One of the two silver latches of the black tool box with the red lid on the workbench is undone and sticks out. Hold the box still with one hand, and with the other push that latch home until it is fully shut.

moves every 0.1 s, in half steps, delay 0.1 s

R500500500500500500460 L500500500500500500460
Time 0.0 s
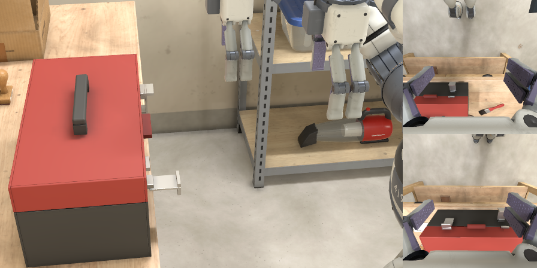C536 R510640499500600500512500401120e548605551 L542622444500600500512500401120e575595393

R491498498497506500460 L493510502502498504460
R476498494493518502460 L482528506505496514460e489514479
R462496491488528506500 L470544512507492521500e486522466
R451496488485534506500 L463554515510492526460e479528461
R449494488484538508460 L462558516512490527460e475532460
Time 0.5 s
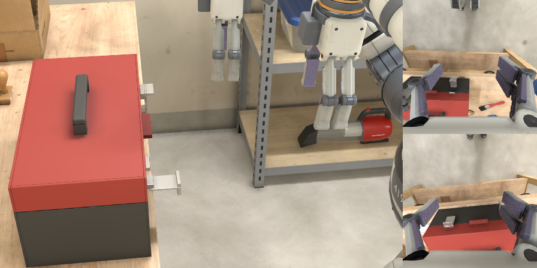C536 R505640498498600495500495400098e547606550 L538628445491600503516504401085e573597390

R446496488484540508460 L462560516512490530460e468540460
R446496488483540509467 L461558518512490530460e466542466
R446498488483538509500 L459558516512490530460e475536470
R446496488483540509500 L458560518512490530460e487526475
R446498488484540508500 L459560516512490530460e495518481
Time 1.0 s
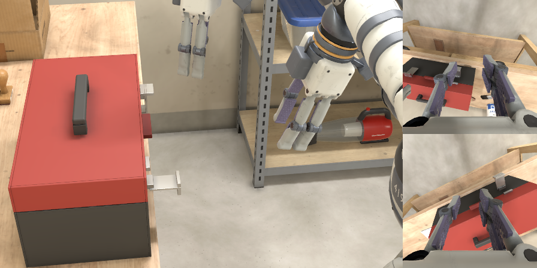C536 R492639495489598483469481407036e546606548 L529642449467594510521517404040e567605382

R446498488484540508500 L462560516512490530461e495516486
R447498489483538509500 L462558516511490529500
R447496489483538509500 L461558515511490529500
R446496488483540509500 L461558515512490530500
R444498487483540509500 L461560515512490530500e478514506
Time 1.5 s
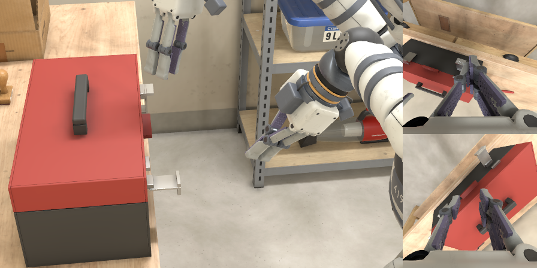C536 R480638493477594476443467425036e543607545 L519656453445582513523531408000e565608379

R444500487483540509500 L461560515512490530500
R446500488484538508500 L462558516511490529500
R446502488484540508500 L462560516511490529500
R446500488483540509500 L462560516512490530500
R446500488483540509500 L461560515512490530500
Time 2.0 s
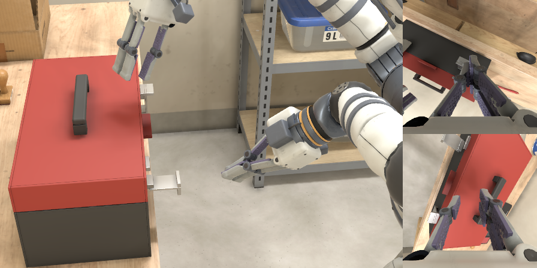C536 R467638490463589473425455452036e541608541 L510670457426565515522544413000e558612384

R445500490483540509500e488508483 L461560515512490530500
R445500490483540509500 L461558515511490529500e440560547
R452502490484534508500 L466552514509492527500
R461502492488528506500 L473544512507492523500
R474502495492520504500 L484528508505496516500
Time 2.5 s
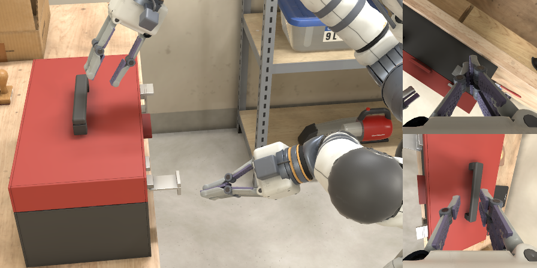C536 R454639487450583475418446483036e539609536 L501684461412546514516556419000e545623394

L492512504504498508500
L497502500
hold
hold
hold
R497504500 L496502499
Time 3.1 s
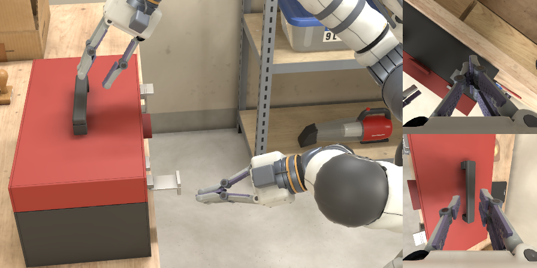C536 R452639487448582476417444490036e538610534 L499686462410541514515559421000e542628397

R484524498 L474506500
R467546497 L452512500
R461556495 L445512503
R467546497 L453510502
R482526496 L473504502
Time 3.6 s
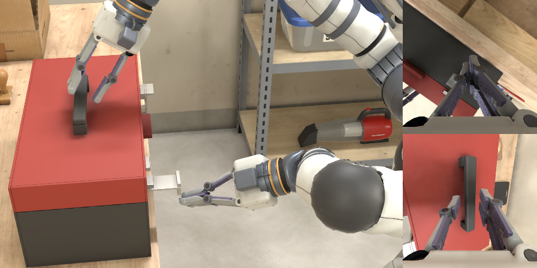C536 R446647486448582476417445490036e535613532 L491688462410541513515559421000e541630397

hold
hold
R502500501500500500464
hold
hold
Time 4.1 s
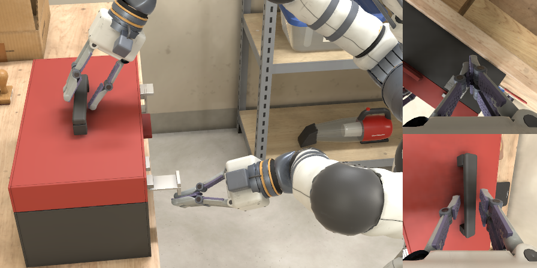C536 R445649486448582476417444490036e533615531 L489689462410541513515559421000e541631396

hold
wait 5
R500500500500500500500
hold
hold
L504476501
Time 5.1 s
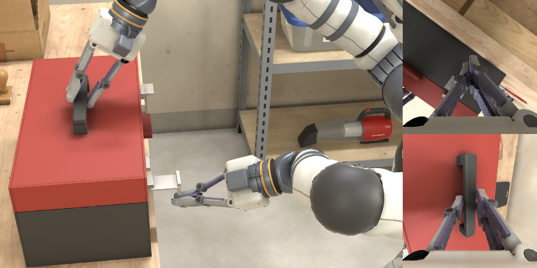C536 R445649486447582476418444490024e533615531 L489689462410541513515559421000e541631396

L507452501
L506440502
L497448500
L490456500
L484460498
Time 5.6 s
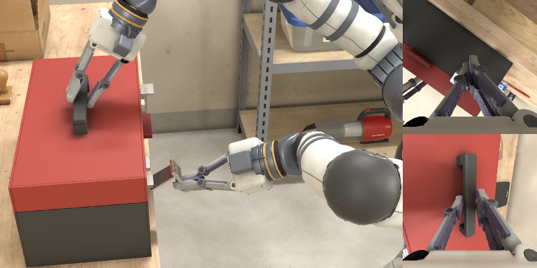C536 R445649486447582476418444490024e533615531 L490679462410541513515559421000e544625395

L477464497
L472470496
L468480495
L468488495
L478496498
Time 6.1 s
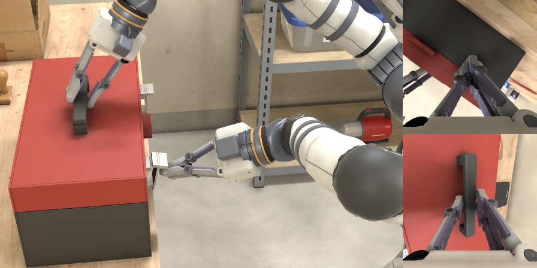C536 R445649486447582476418444490024e533615531 L483672461410541513515559421000e546621393

hold
L497500500
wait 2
L510500500
R501500498500498500512 L522498502
L536496503
L543494500
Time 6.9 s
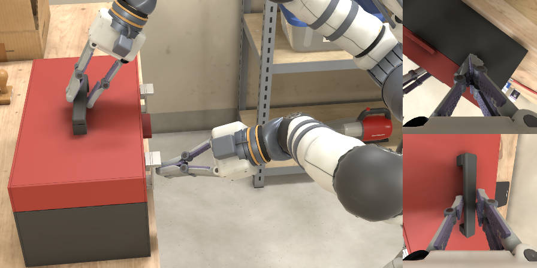C536 R445649486447582476418444491024e533615531 L483671461410541513515559421000e547621392

L548492500
L552488498500498500540
R500502503500500500500 L555486497500498500540
R502498501 L555484497500500500540
R513484503 L552484498498500499540
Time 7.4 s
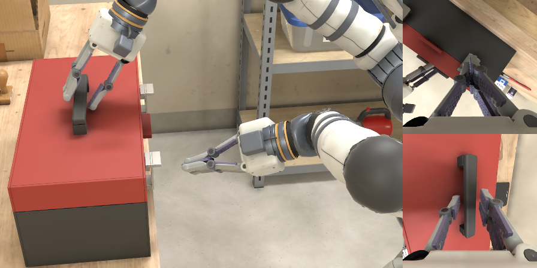C536 R445649486447582476418444490036e533615532 L495669461409540513515559421000e549617392

R526464502 L548484497498500499540
R545448507 L540486498500500500520
R558442510500500500540e537464534 L532488497e505496496
R571442512500500500540e544462542 L525492497500498500500e501500498
R575446515501500498540 L518494499
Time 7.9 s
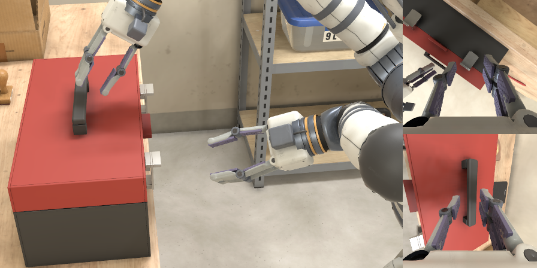C536 R452640487447581476418443490036e539609536 L506665461410540514514559421050e552613392

R567458514500500497540 L511496499
R553468511500500497540 L506496499
R529486505500500497531
R512494501 L500500500
hold
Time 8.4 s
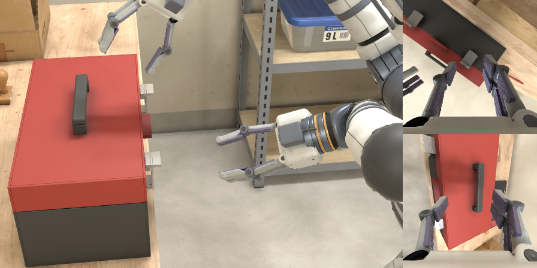C536 R466631490447581476418444490080e548603543 L508664460410541513515559420050e553613392

R500500500
hold
hold
hold
hold
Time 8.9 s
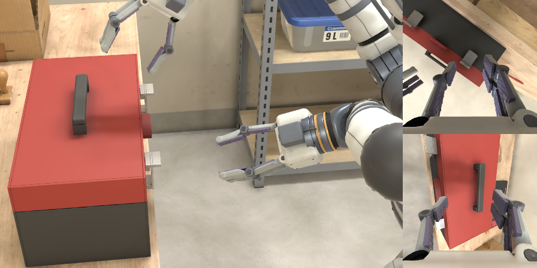C536 R466631490447582476418444490080e548603543 L509664460410541513515559420050e553613392

hold
hold
hold
hold
hold
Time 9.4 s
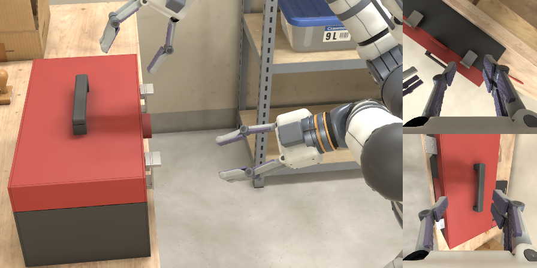C536 R466631490448582476418444490080e548603543 L508664460410541513515559420050e553613392

done
